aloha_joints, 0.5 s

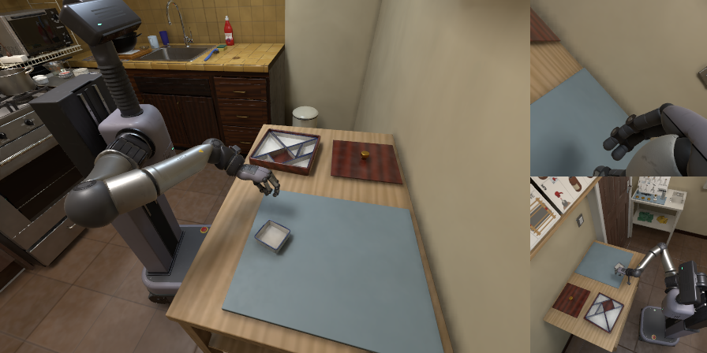R joints 136 67 48 133 -138 -73 93, 501 -215 87, 37 -10 -92, 87 -31 38, 15, tips 12 25 104, 20 53 105, 5 54 105, -9 33 55. Torso joints 645. Base. Camera 527 -706 577, -6 75 -66, 100 3 -5
[2.375, 1.173, 0.833, 2.321, -2.409, -1.281, 1.627, 0.19, 0.012, 0.025, 0.104, 0.020, 0.053, 0.105, 0.005, 0.054, 0.105, -0.009, 0.033, 0.055, 0.645, 0.000, 0.000, 0.000]

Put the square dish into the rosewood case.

[2.430, 1.395, 0.743, 2.323, -2.470, -1.413, 1.562, 0.19, 0.012, 0.026, 0.104, 0.020, 0.052, 0.105, 0.005, 0.053, 0.105, -0.009, 0.033, 0.055, 0.645, 0.000, 0.000, 0.000]
